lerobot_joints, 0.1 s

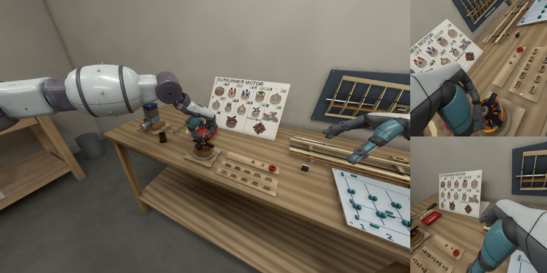R joints -25 123 58 104 129 -30 25, 773 -145 178, -18 65 -74, 97 26 -1, 119, tips 21 -14 152, 30 130 154, 6 130 155. L joints 142 72 -104 115 85 -52 16, 718 302 97, 3 -1 -100, -86 50 -3, 1, tips 24 -41 133, 27 -71 135, 9 -55 81. Torso joints 291. Base. Head 29 32. Camera 252 43 437, 74 40 -54, 48 -88 0
{"right_j1.pos": -25.2, "right_j2.pos": 122.8, "right_j3.pos": 58.3, "right_j4.pos": 104.1, "right_j5.pos": 128.9, "right_j6.pos": -30.2, "right_j7.pos": 25.5, "right_grip.pos": 100, "right_thumb_x.pos": 21.3, "right_thumb_y.pos": -13.6, "right_thumb_z.pos": 151.9, "right_index_x.pos": 29.9, "right_index_y.pos": 129.6, "right_index_z.pos": 153.6, "right_middle_x.pos": 5.8, "right_middle_y.pos": 130.3, "right_middle_z.pos": 154.5, "left_j1.pos": 142.2, "left_j2.pos": 71.6, "left_j3.pos": -104.1, "left_j4.pos": 115.1, "left_j5.pos": 85.0, "left_j6.pos": -52.1, "left_j7.pos": 16.3, "left_grip.pos": 1, "left_thumb_x.pos": 24.2, "left_thumb_y.pos": -41.5, "left_thumb_z.pos": 133.0, "left_index_x.pos": 27.0, "left_index_y.pos": -71.3, "left_index_z.pos": 135.2, "left_middle_x.pos": 8.9, "left_middle_y.pos": -54.7, "left_middle_z.pos": 81.1, "t1.pos": 291.1, "forward.pos": 0.0, "left.pos": 0.0, "turn_left.pos": 0.0, "pan.pos": 28.5, "tilt.pos": 32.5}

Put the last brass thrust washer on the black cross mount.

{"right_j1.pos": -25.1, "right_j2.pos": 122.7, "right_j3.pos": 58.3, "right_j4.pos": 104.1, "right_j5.pos": 128.9, "right_j6.pos": -30.2, "right_j7.pos": 25.5, "right_grip.pos": 100, "right_thumb_x.pos": 21.2, "right_thumb_y.pos": -13.5, "right_thumb_z.pos": 151.9, "right_index_x.pos": 30.0, "right_index_y.pos": 129.5, "right_index_z.pos": 153.6, "right_middle_x.pos": 5.7, "right_middle_y.pos": 130.2, "right_middle_z.pos": 154.5, "left_j1.pos": 141.9, "left_j2.pos": 71.8, "left_j3.pos": -104.1, "left_j4.pos": 115.1, "left_j5.pos": 84.7, "left_j6.pos": -52.0, "left_j7.pos": 16.1, "left_grip.pos": 0, "left_thumb_x.pos": 24.7, "left_thumb_y.pos": -43.9, "left_thumb_z.pos": 131.7, "left_index_x.pos": 28.0, "left_index_y.pos": -69.0, "left_index_z.pos": 134.0, "left_middle_x.pos": 8.9, "left_middle_y.pos": -54.2, "left_middle_z.pos": 81.7, "t1.pos": 291.1, "forward.pos": 0.2, "left.pos": 0.2, "turn_left.pos": 0.0, "pan.pos": 28.4, "tilt.pos": 32.5}
